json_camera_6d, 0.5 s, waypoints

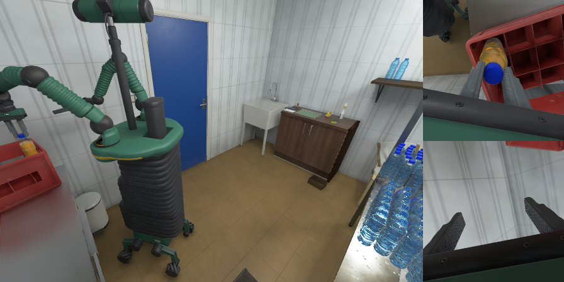R -1022 -214 1195, -97 26 0, 12 47 -88, 100. L -1057 -34 980, -2 88 48, -91 19 -38, 30. Base. Camera 891, 2 -88 -47
{"right": {"position": [-1.022, -0.214, 1.195], "rotation": [0.227, 0.845, 0.484, 0.122, 0.468, -0.875], "gripper": 0.100}, "left": {"position": [-1.057, -0.034, 0.980], "rotation": [0.424, 0.439, -0.792, -0.906, 0.185, -0.382], "gripper": 0.030}, "base": [0.000, 0.000, 0.000]}

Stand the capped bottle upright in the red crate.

{"right": {"position": [-1.022, -0.213, 1.195], "rotation": [0.226, 0.845, 0.484, 0.122, 0.468, -0.875], "gripper": 0.100}, "left": {"position": [-1.058, 0.060, 1.030], "rotation": [0.423, 0.441, -0.791, -0.906, 0.184, -0.382], "gripper": 0.001}, "base": [0.000, 0.000, 0.000]}
